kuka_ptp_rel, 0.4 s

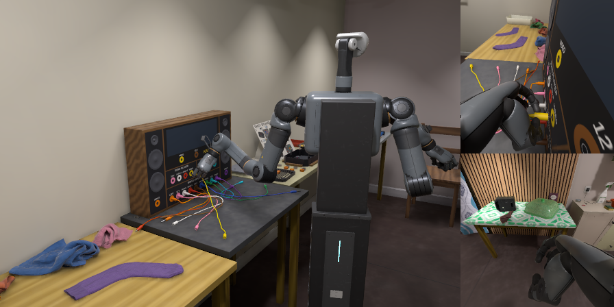R joints -26 14 9 137 -23 -104 125, 308 -497 207, 48 -24 -84, -61 -78 -13, 10, tips 17 28 107, 26 65 109, 6 44 75, -13 40 67. L joints -5 14 39 98 -23 -100 147, 245 685 129, 27 55 -79, 96 -7 28, 0, tips 15 -34 107, 25 -56 109, 6 -45 63, -14 -43 56. Torso joints 772. Base. Camera -1494 158 702, 95 19 -25, 19 -98 -1

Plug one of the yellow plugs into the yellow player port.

R: PTP_REL {A1 0.01, A2 0.00, A3 -0.03, A4 -0.05, A5 -0.02, A6 0.02, A7 0.03}
R: GRIP(10.1)
L: PTP_REL {A1 4.13, A2 -0.25, A3 1.80, A4 -3.95, A5 -3.67, A6 -0.13, A7 3.01}
L: SET_thumb({thumb_x 0.7, thumb_y -8.7, thumb_z -6.2})
L: SET_index({index_x -1.0, index_y 6.9, index_z -6.0})
